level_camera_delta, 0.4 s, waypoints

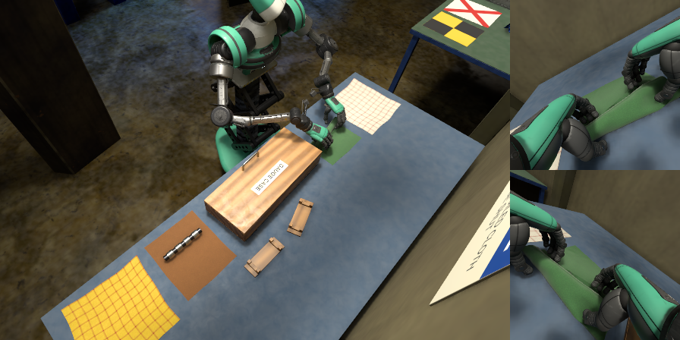R 346 1221 1020, 23 97 11, 92 -18 -36, 45, tips 15 17 124, 21 77 125, 4 77 125, -12 77 122, -27 80 110. L 413 1224 1133, -1 96 -26, -74 17 65, 45, tips 15 -16 124, 21 -76 125, 4 -77 125, -12 -78 122, -28 -79 109. Base. Camera 2069, 2 82 57, 100 -2 0

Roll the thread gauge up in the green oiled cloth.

R500500500500500500489t500505500i500495500m500493500r500493500l500496500 L500500500500500500489t500495500i500505500m500505500r500507500l500507500 B500500500
